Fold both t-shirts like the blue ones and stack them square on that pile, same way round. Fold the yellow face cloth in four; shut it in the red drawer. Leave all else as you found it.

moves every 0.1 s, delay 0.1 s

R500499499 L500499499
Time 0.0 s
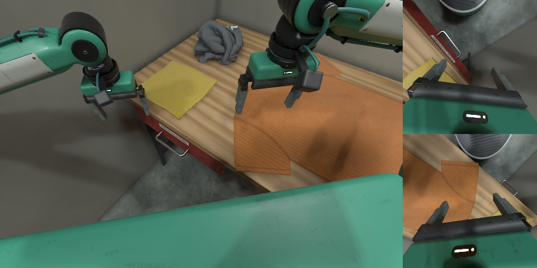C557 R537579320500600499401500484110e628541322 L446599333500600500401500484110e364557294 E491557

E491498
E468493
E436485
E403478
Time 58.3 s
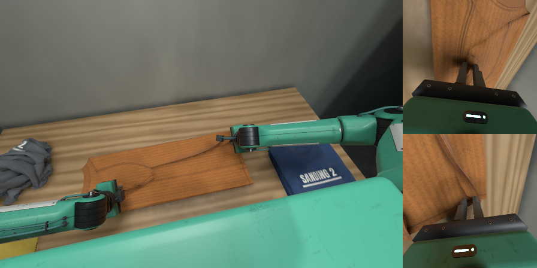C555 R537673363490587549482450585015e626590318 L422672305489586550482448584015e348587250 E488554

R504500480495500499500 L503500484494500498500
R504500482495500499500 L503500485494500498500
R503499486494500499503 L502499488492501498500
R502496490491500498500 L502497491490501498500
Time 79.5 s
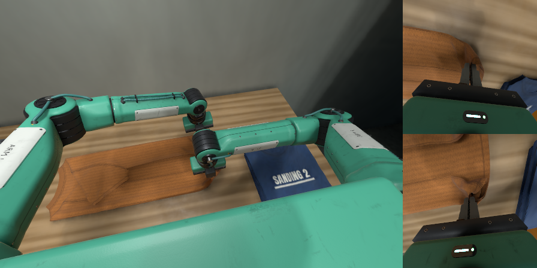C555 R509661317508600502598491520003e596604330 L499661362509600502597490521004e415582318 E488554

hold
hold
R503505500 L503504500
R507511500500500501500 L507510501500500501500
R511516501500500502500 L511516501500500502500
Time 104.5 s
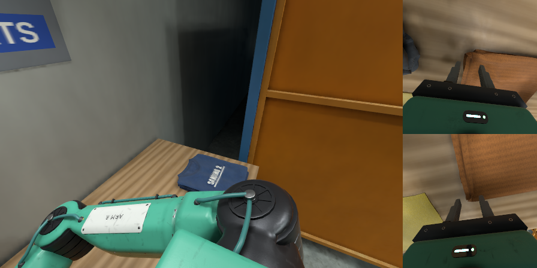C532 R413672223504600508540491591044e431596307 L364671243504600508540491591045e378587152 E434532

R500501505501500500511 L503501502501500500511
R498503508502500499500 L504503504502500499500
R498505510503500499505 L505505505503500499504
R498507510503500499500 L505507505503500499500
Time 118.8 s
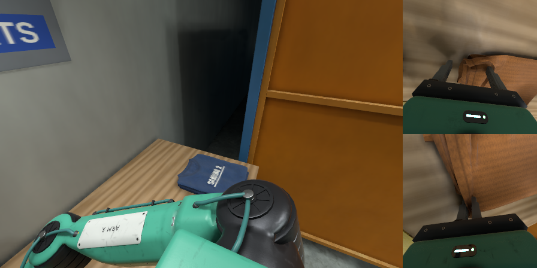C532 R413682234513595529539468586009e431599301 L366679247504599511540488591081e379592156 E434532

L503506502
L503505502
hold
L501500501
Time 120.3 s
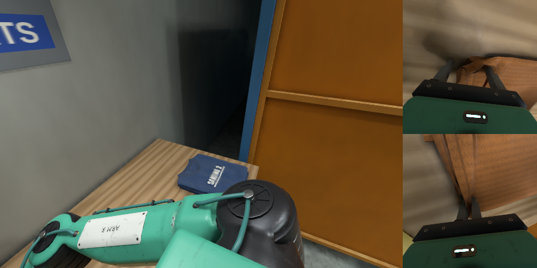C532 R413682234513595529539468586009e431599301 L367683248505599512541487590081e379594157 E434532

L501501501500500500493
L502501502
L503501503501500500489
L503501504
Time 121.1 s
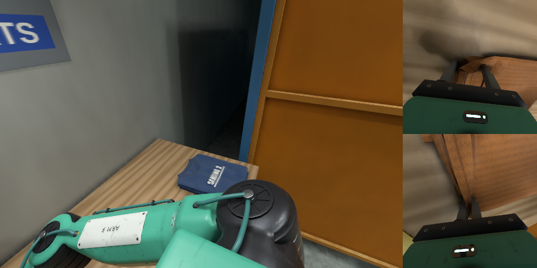C532 R413682234513595529539468586009e431599302 L368683250506599513540485590056e379595158 E434532

L503501505502500499494
L504500506
L503500504502500499493
L503501505503500499500
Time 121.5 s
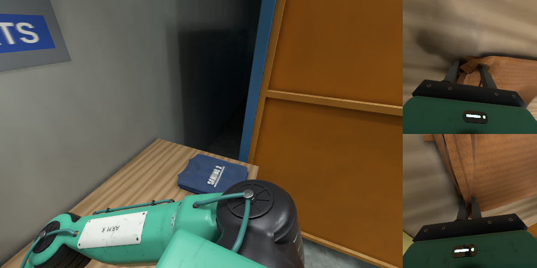C532 R413682234513595529539468586009e431599302 L368683251507599515540484590051e379596158 E434532

L502500504503500499493
L503501505503501499500
L502500504503500499494
L503500505504500499500
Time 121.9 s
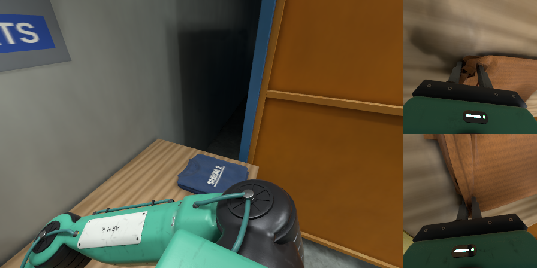C532 R413682234513595529539468586009e431599302 L369683253509598519540479589032e380597157 E434532

L503500504503500499494
L503500504503500499500
L502500504502500499493
L502500504
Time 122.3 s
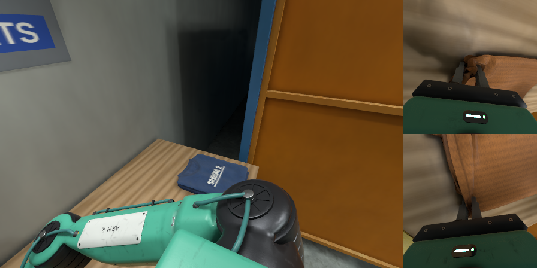C532 R413682234513595529539468586009e431599301 L370683254510597523540475588021e380598156 E434532

L502499503501500500493
L502500503
L502501503500500500492
L502500503499500500492
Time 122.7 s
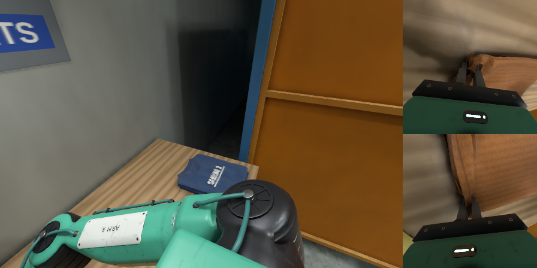C532 R413682234513595529539468586009e431599301 L370683256511596525540473588011e380598157 E434532

L501501501499500500495
L501502500500500500495
hold
hold
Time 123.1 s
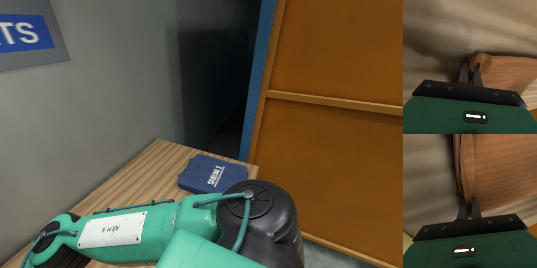C532 R413682234513595529539468586009e431599301 L371683256511596525539473588009e380598157 E434532

hold
hold
R501497501 L501499500
R501493502499500500500 L501495500
R502487503 L501490501
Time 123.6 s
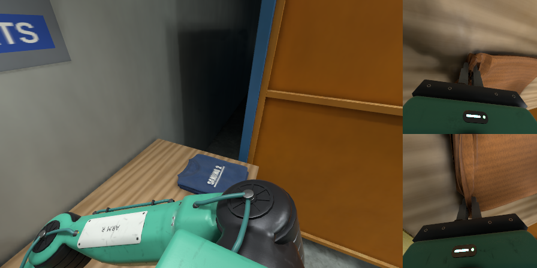C532 R413681234513595529539468586009e431599302 L371682256511596525539473588008e380598157 E434532

R503483503499499500500 L502485502
R502482503 L502482503
R503482503499500500500 L502481503501500500500
R503481503 L502480503
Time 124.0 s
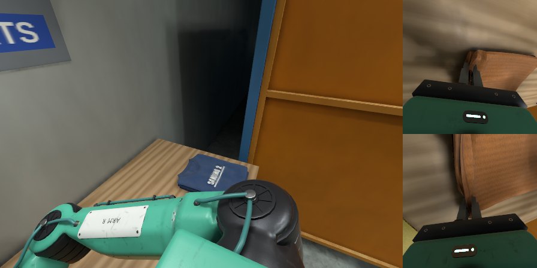C532 R414675235512595528538469587009e430596305 L372676257511596525540473588007e380595156 E434532

R502482503499500500500 L502482503
R502486502 L502486503
R502491502 L501490502
R502495501
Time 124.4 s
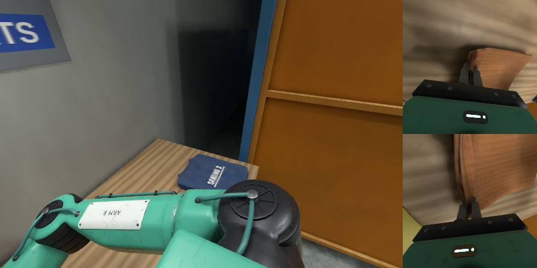C532 R414668236512596527539471587009e430592308 L372669258511596525539472588007e379593156 E434532

hold
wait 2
L502499501
hold
hold
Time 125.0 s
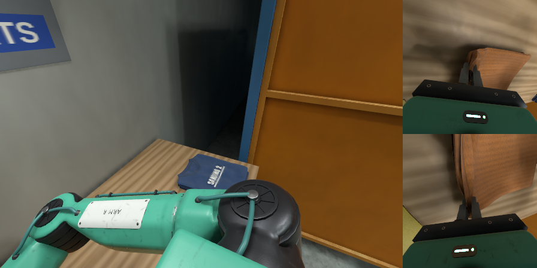C532 R414667236513596527539470587009e430591308 L372669258511596525539472588007e379592156 E434532

L501499500
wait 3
R502498501499500501500 L502497501
R503495502 L502495502
R503491504 L502491504
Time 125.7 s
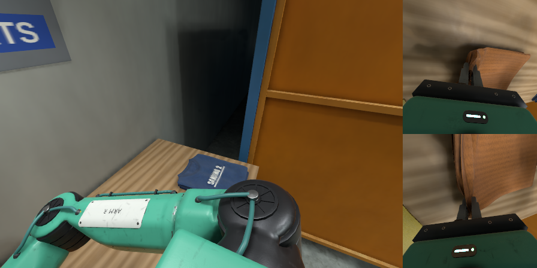C532 R415667237512596526539471588009e430591309 L372668258511596525539472588007e379592156 E434532

R503488506499500500500 L503488505499500501500
R504483508498500501500 L504484507498500501500
R506479510497500501500 L506481509498500501500e495489511
R507476512497500501500 L506477511498499501500
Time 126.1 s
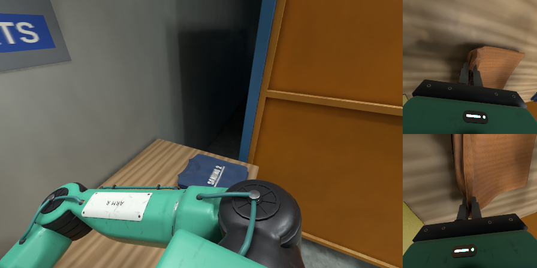C532 R416660240511597523539474589009e430587315 L373661261510597523540475588007e377588159 E434532

R507474514497500502500 L507475513497500501500
R508472516497500502500 L508473514496500502500
R510471517496501501500 L508472516496500502500
R510471518496501501500 L509472517497500502500
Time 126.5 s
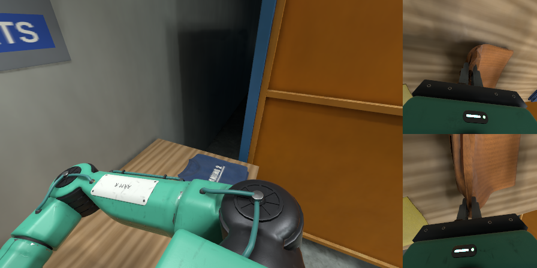C532 R419649246508598519540479589009e432583323 L376652266508598519540479589007e376584164 E434532

R510472519496500502500 L509474518497500502500
R510474520497500502500 L509475518496500501500
R510475521497500501500 L510476519496500501500e498485527
R511477522497500501500 L510477521497500502500e499485528
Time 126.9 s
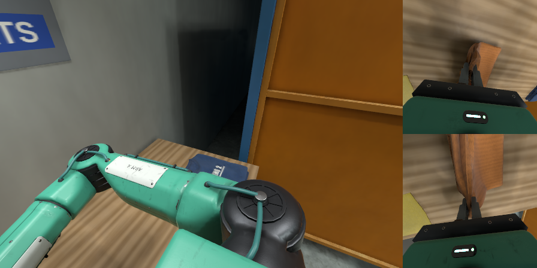C532 R423636255505599513540486590009e438575338 L380639275506599513540485590007e374576176 E434532

R512479523497500501500 L511479522497500502500e500486528
R512479524497500501500 L512479524497500501500
R513479526497500501500 L512480525497500501500
R514480527497500501500 L513481526497500502500
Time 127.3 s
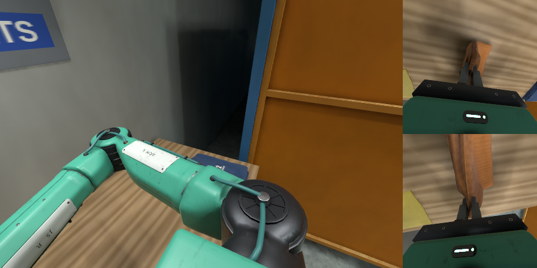C532 R427628264504600508541491591009e444571348 L383631284505599509540490591007e374571185 E434532

R514482528497500501500 L513482526497500502500
R513482527497500501500 L513482526497500502500
R513482526497500501500 L513482525497500502500
R513481524498500501500e530487526 L512481524497500502500
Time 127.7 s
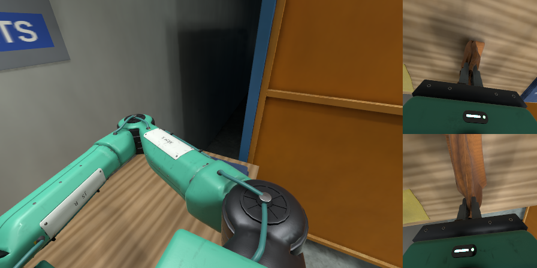C532 R433619278501600503541497591009e459567364 L389622297502600504540496591007e377565203 E434532

R512481523498500501500 L511481522498500501500
R510480520498500501500 L509480518498500501500e510486524
R509479518499499500500 L508479516499499501500
R508477515 L508477516
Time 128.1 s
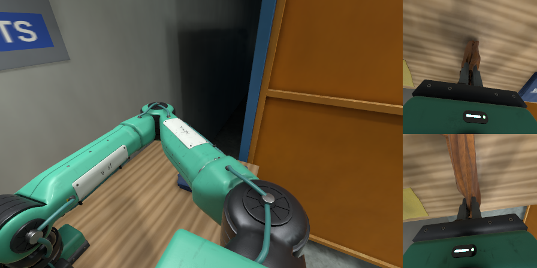C532 R438611288500600500540500592008e471561373 L393614307500600501540499592007e381560214 E434532

R508476513500499500500 L508476515500499500500
R507476513500499500500 L508476513500498500500
R508478514500498500500 L507477511500498501500
R508481514500496500500 L504481507500496501500
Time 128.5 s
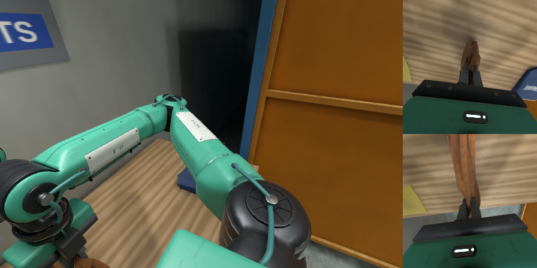C532 R441601294499600499538501592008e480557377 L396604313500600500538500593007e385555221 E434532

R508484515500493500500 L503484502500494500500
R508487517500489500500 L502486497500489500500
R509488519501486500500 L502488495500485500500e500493498
R509490521501484500500 L503490494500484500500e500491498
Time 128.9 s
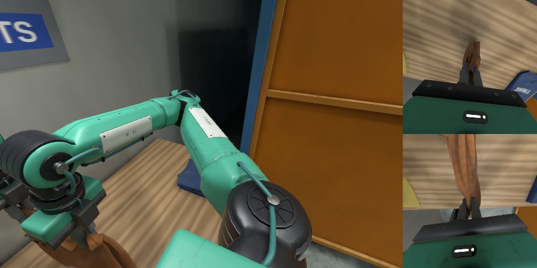C532 R444595303499600499523501597008e490555381 L397598314500600500523500597007e386552221 E434532

R509491522500483499500 L504491493500484500500
R509494522500484499500 L505493493500484500500
R508495521501484500500 L505495494500484500500
R507497520501483500500 L506497494500483500500
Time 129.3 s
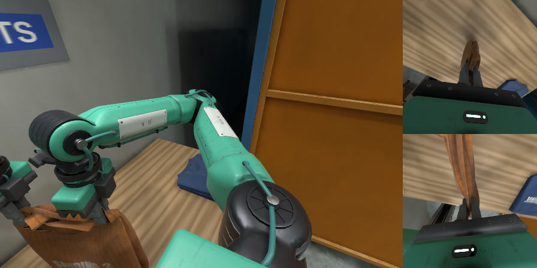C532 R448592313500600499498501600008e502557385 L399595311500600500498500600007e385549219 E434532

R506498520501483500500 L508498493500483500500
R505498520500484500500 L509498493500484500500
R504498520500484500500 L510498493500484500500
R503498520501483500500 L511498492500483500500
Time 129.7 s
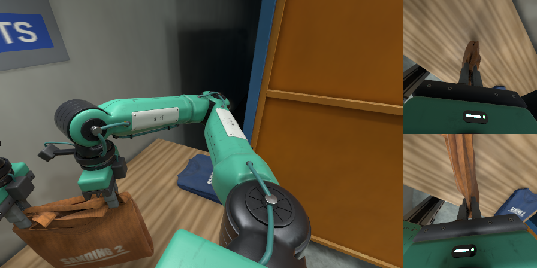C532 R449592321500600499476501597008e510559386 L402595309500600500476500597007e384549218 E434532

R502499519501483500500 L512498492500483500500e500496499
R501499518500483500500 L513499492500483500500e500496499
R501498517500483500500 L513499493500483500500e500498499
R500498517501483500500 L514499493500483499500e500498499
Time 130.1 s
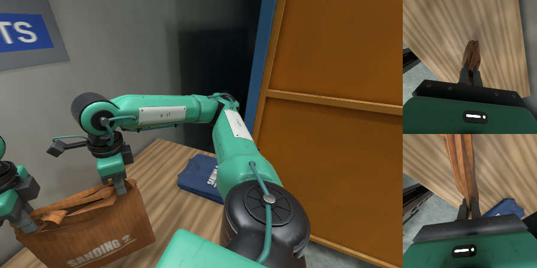C532 R450592331500600499449501586008e520561387 L408595307499600500449499586007e384547217 E434532

R499499517501482500500 L515499493500483499500
R498499518500482500500 L515499494500482500500
R497499517500482501500 L517499495500482500500
R496499516501482501500 L518498495500482500500
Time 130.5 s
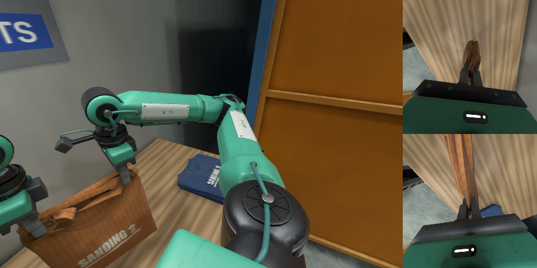C532 R449592339500600499430501572008e523561387 L414595305500600500430500571007e384546217 E434532

R495499515501482500500e504498500 L519498495500482500500
R494498512500482500500 L518499495500483500500
R493498510500482500500 L518499495500482500500
R492499508501482500500 L518499496500482499500
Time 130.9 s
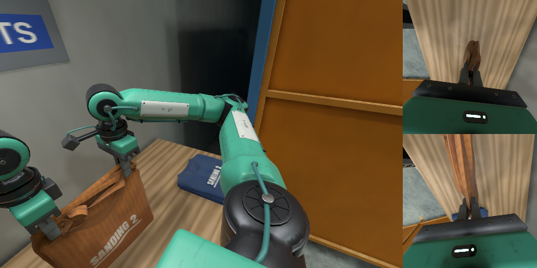C532 R446592346500600499412500547008e525562387 L423595303499600500412499547007e385545218 E434532

R492499506501483501500 L518499497500483499500e504495505
R492499506501483501500 L518499498500483500500
R492498506501483500500 L519498498500483500500
R492498505500483500500 L518499499500483500500
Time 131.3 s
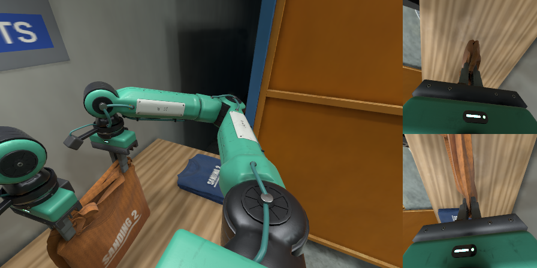C532 R442592349499600500403499525008e524562387 L430595303500600500403500525007e387543220 E434532

R492499504500484500500 L517499500500484500500
R493499503501487500500 L515499500500487500500
R494499502501489500500 L513499500500489500500
R496498501500491500500 L511499499500491500500
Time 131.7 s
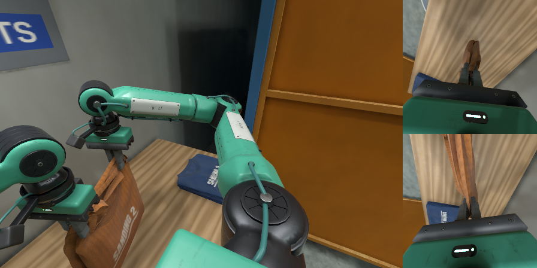C532 R439592351500600500400500503008e520563387 L436595304500600500400500503007e389541223 E434532

R497498500500493500500 L509499499500493500500
R498498500500495501500 L506499499500495499500
R499499499500497501500 L503499499500497499500
hold
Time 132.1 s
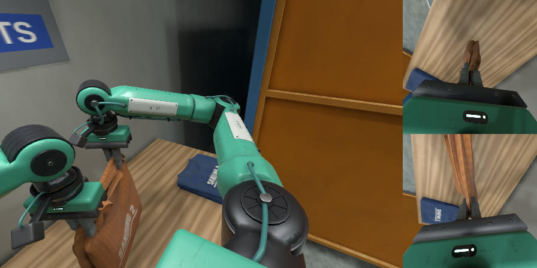C532 R437592352499600499400499493008e519563387 L439595304500600500400500493007e390541225 E434532

R500498498
hold
hold
hold
L501499498
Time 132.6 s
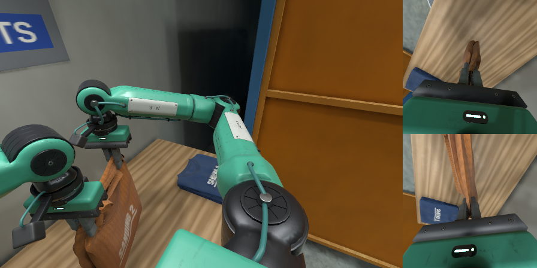C532 R437592352499600499400499493008e519563387 L439595304500600500400500493007e390541225 E434532

L501499497
R500498497 L501499496
L501499496
hold
hold
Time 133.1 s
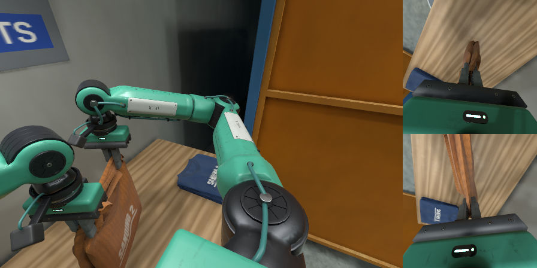C532 R437592352499600499400499494008e519563387 L440595304500600500400500493007e390541225 E434532

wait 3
E506502
E527511
E558524
E588537
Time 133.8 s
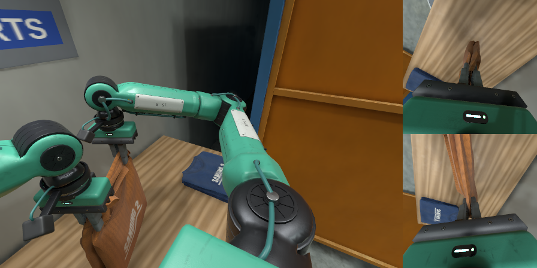C534 R450591358499600499400499504008e535562385 L447594310500600500400500503007e390540236 E440534

E605543
E602542
E579533
E546519
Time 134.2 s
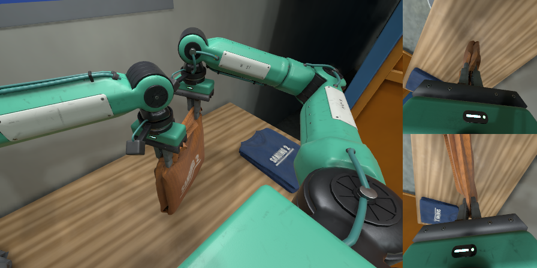C544 R508587369499600500411499545008e596559358 L486591326500600500410500544007e403536283 E464544

hold
hold
hold
hold
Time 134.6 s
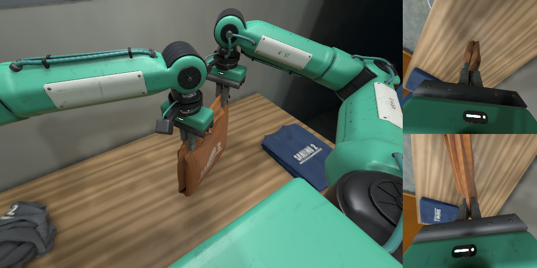C546 R517587369499600500414499551008e605558352 L492590328500600500414500550007e407536291 E468546

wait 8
B501496496
B502487488
B502476479
B503467471
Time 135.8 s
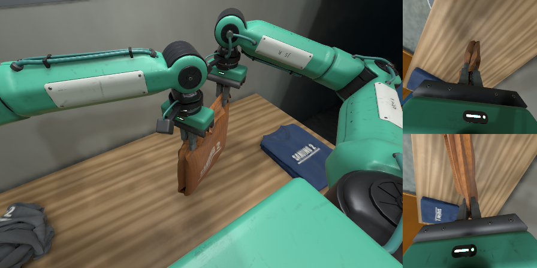C546 R518586369499600500414499551008e610558353 L493590328501600500414501551007e412536294 E468546

B504459464
B505451457
B505446452
B505443448
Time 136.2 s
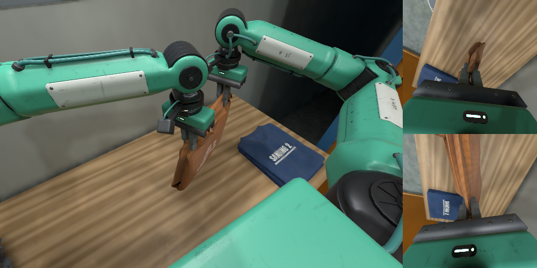C546 R518587369499600500414499551008e606558352 L493590328500600500414500551007e408536291 E468546

B505441446
B505439446
B505441447
R499498498 B505444450
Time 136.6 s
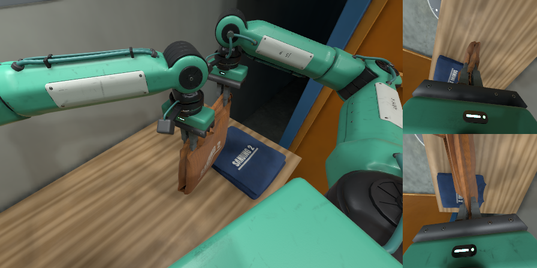C546 R518587369499600500414499551008e605558351 L493590327500600500414500550007e408535291 E468546

B504448454
B504455459
B504462465
B503471474
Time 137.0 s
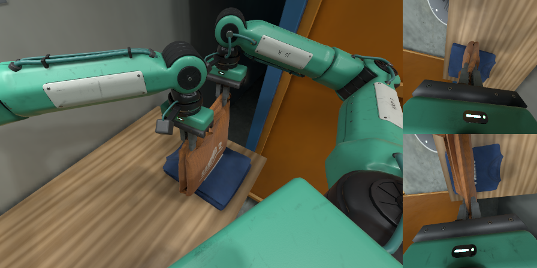C546 R517587368499600500414499551008e606558351 L492590327500600500414500550007e408535292 E468546

B502480483
B501491491
hold
hold
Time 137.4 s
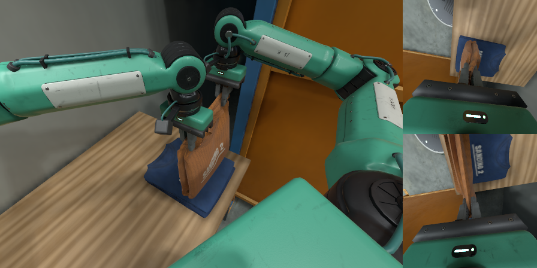C546 R516587368499600500414499551008e603558351 L492590327500600500414500550007e405535290 E468546

hold
hold
hold
hold
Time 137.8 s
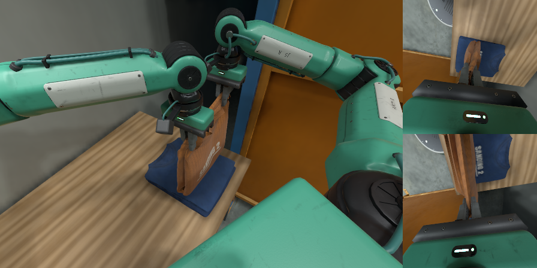C546 R518587369499600500414499551008e605558352 L493590328500600500414500550007e408536291 E468546

hold
hold
hold
hold
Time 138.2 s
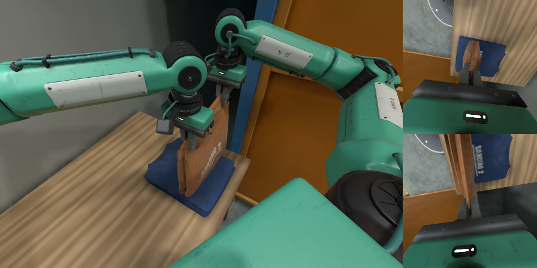C546 R517587369499600500414499551008e605558352 L492590328500600500414500550007e407536291 E468546

hold
hold
hold
L499499498
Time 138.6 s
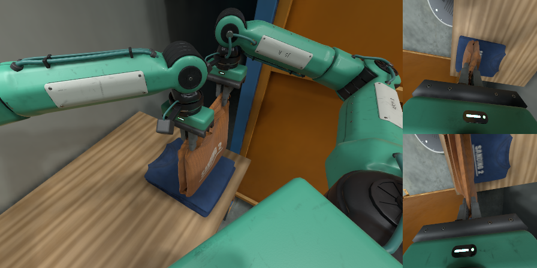C546 R517587369499600500414499551008e605558352 L493590328500600500414500550007e407536291 E468546

hold
hold
hold
hold
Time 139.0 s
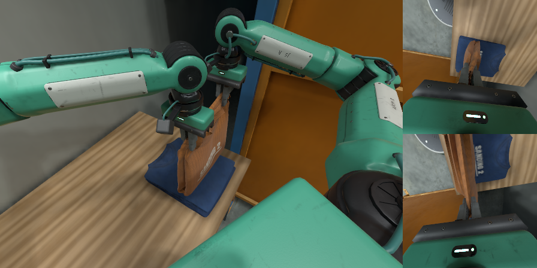C546 R517587369499600500414499551008e605558352 L492590328500600500414500550007e407536291 E468546

hold
hold
hold
hold
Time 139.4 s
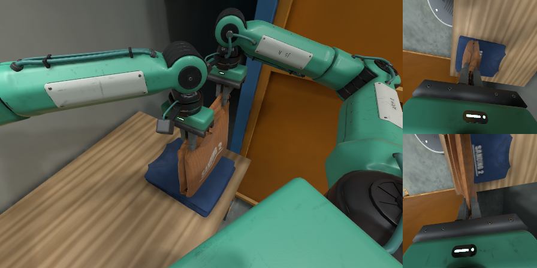C546 R517587369499600500414499551008e605558352 L492590328500600500414500550007e407536291 E468546

hold
hold
hold
R502499497 L502499497
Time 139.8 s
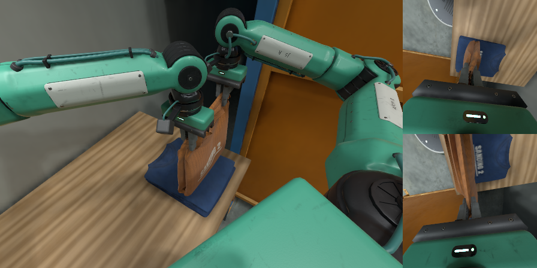C546 R517587369499600500414499551008e605558352 L492590328500600500414500550007e407536291 E468546

R506499496 L506499495
R511499493 L512500493
R516499491 L517500491
R521500490 L521501489
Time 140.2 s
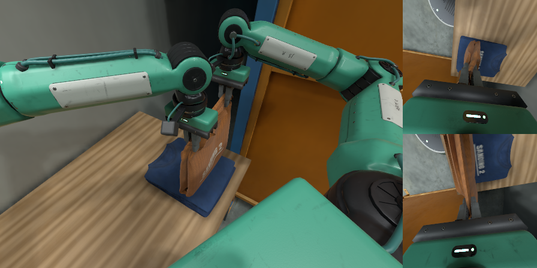C546 R521587367499600500414499551008e610558349 L496591326500600500414500550007e411535292 E468546

R524502488 L524503488
R524503488500500499500 L524505488
R521504489 L522506489
R517506491 L518508491
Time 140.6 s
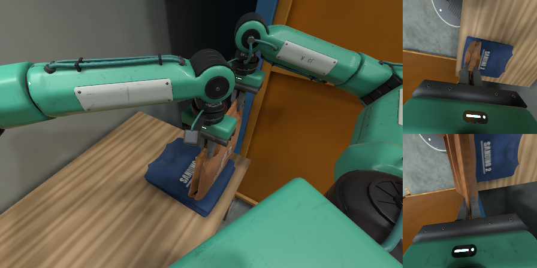C546 R530588364499600500414499550008e616558343 L505592322500600500414500550007e417536294 E468546

R512507494 L513509493
R507507496500500499500 L507509495
R503508497 L503510497
R499512499500500499500 L499513499500500499500
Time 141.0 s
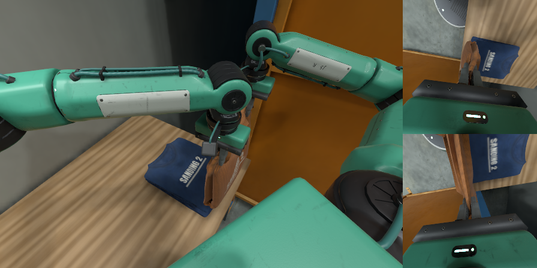C546 R536592361500600500414500550008e622558338 L512596320500600500413500550007e422538296 E468546

R497515500499500498500 L497516500499500498500e497509501
R495517501 L495517501499500498500
R493517502499501498500 L493517502499501498500
R491515503499501498500 L491515503499501498500
